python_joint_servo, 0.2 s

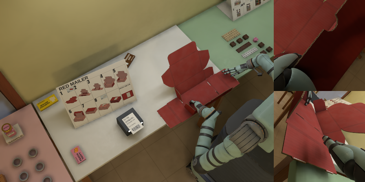R joints -5 22 9 100 90 -81 -42, 371 -287 778, 14 17 -97, 61 76 23, 24, tips 46 88 62, 22 120 82, 4 129 86. L joints 11 31 -50 117 14 -78 72, 359 93 788, 11 -1 -99, -96 25 -11, 81, tips 13 6 103, 18 -89 104, 3 -92 105. Torso joints 297. Base. Camera 6 855 2404, 38 -31 -87, -66 -76 -1
right.servo_j([-0.084, 0.380, 0.160, 1.738, 1.570, -1.409, -0.734])
right.gripper.move(0.024)
right.move_thumb(0.046, 0.088, 0.062)
right.move_index(0.022, 0.120, 0.082)
right.move_middle(0.004, 0.129, 0.086)
left.servo_j([0.195, 0.538, -0.881, 2.046, 0.248, -1.366, 1.248])
left.gripper.move(0.081)
left.move_thumb(0.013, 0.006, 0.103)
left.move_index(0.018, -0.089, 0.104)
left.move_middle(0.003, -0.092, 0.105)
torso.move(0.297)
base.move(0.000, 0.000, 0.000)

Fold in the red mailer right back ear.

right.servo_j([-0.004, 0.389, 0.147, 1.657, 1.563, -1.402, -0.735])
left.servo_j([0.205, 0.533, -0.879, 2.026, 0.284, -1.374, 1.240])
left.move_middle(0.004, -0.088, 0.106)
